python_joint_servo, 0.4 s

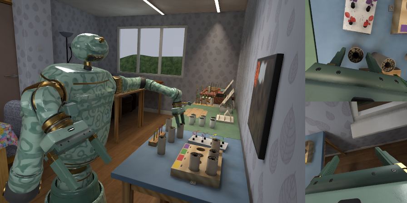R joints 31 30 30 137 150 164 111, 455 -408 242, 71 1 -70, 0 -100 -1, 110. L joints 102 88 -101 104 107 -74 25, 468 489 98, 29 -6 -96, -21 -98 0, 62. Torso joints 256. Base. Camera 730 -740 502, -36 91 -20, 93 37 5
right.servo_j([0.549, 0.531, 0.520, 2.388, 2.612, 2.866, 1.936])
right.gripper.move(0.110)
left.servo_j([1.777, 1.539, -1.763, 1.815, 1.866, -1.293, 0.435])
left.gripper.move(0.062)
torso.move(0.256)
base.move(0.000, 0.000, 0.000)

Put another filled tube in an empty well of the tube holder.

left.servo_j([1.728, 1.522, -1.788, 1.798, 1.818, -1.206, 0.412])
left.gripper.move(0.055)
